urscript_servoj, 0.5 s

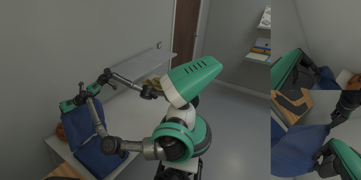R joints 69 20 -35 82 50 -86 -40, 619 -101 424, 43 -24 -87, 39 92 -6, 0, tips 9 43 122, 17 55 124, 6 45 63, -10 43 56, -22 42 51. L joints 73 9 -46 67 9 -83 82, 707 77 425, 44 -21 -87, -72 -66 -20, 0, tips 12 -35 124, 17 -50 125, 7 -45 63, -10 -43 56, -22 -41 51. Torso joints 377. Base. Camera -47 826 1170, 30 -79 -53, -94 -34 -2
servoj([1.1961, 0.3456, -0.6101, 1.4357, 0.8786, -1.5033, -0.7064]) # right
rq_move(255) # right
set_thumb([0.009, 0.043, 0.122]) # right
set_index([0.017, 0.055, 0.124]) # right
set_middle([0.006, 0.045, 0.063]) # right
set_ring([-0.010, 0.043, 0.056]) # right
set_little([-0.022, 0.042, 0.051]) # right
servoj([1.2750, 0.1487, -0.7945, 1.1755, 0.1550, -1.4567, 1.4338]) # left
rq_move(255) # left
set_thumb([0.012, -0.035, 0.124]) # left
set_index([0.017, -0.050, 0.125]) # left
set_middle([0.007, -0.045, 0.063]) # left
set_ring([-0.010, -0.043, 0.056]) # left
set_little([-0.022, -0.041, 0.051]) # left
set_torso([0.377])
set_base([0.000, 0.000, 0.0000])

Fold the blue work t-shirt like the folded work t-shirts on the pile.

servoj([1.2302, 0.3584, -0.6027, 1.3014, 0.9488, -1.4292, -0.9856]) # right
set_thumb([0.017, 0.062, 0.114]) # right
set_index([0.021, 0.035, 0.115]) # right
set_middle([0.006, 0.044, 0.063]) # right
set_little([-0.021, 0.041, 0.051]) # right
servoj([1.2850, 0.0832, -0.8184, 1.0874, 0.0498, -1.4068, 1.5766]) # left
set_thumb([0.018, -0.062, 0.114]) # left
set_index([0.022, -0.025, 0.112]) # left
set_little([-0.021, -0.041, 0.052]) # left
set_base([0.000, 0.000, -0.0001])
